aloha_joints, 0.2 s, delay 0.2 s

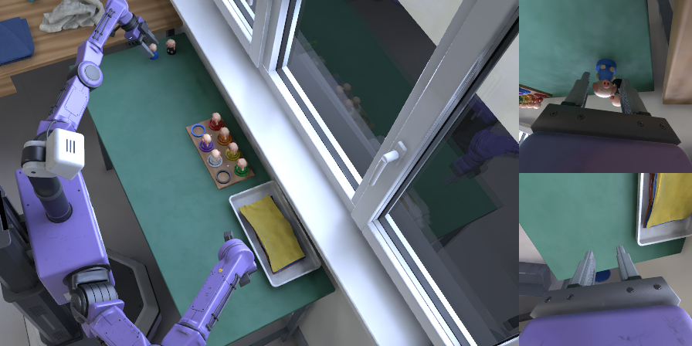R joints 150 61 39 115 83 93 -83, 469 -288 873, 14 2 -99, 99 10 14, 40. L joints 96 62 43 12 18 -101 -59, 504 714 784, 48 -30 -82, 53 85 0, 55. Torso joints 555. Base. Camera 167 -734 2410, 28 42 -86, 92 -38 11
[1.678, 1.088, 0.750, 0.202, 0.306, -1.758, -1.021, 0.58, 2.622, 1.057, 0.688, 2.001, 1.450, 1.630, -1.440, 0.42, 0.555, 0.000, 0.000, 0.000]

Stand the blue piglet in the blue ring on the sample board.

[1.671, 1.085, 0.753, 0.195, 0.310, -1.761, -1.022, 0.54, 2.622, 1.057, 0.688, 2.001, 1.450, 1.629, -1.440, 0.42, 0.555, 0.000, 0.000, 0.000]
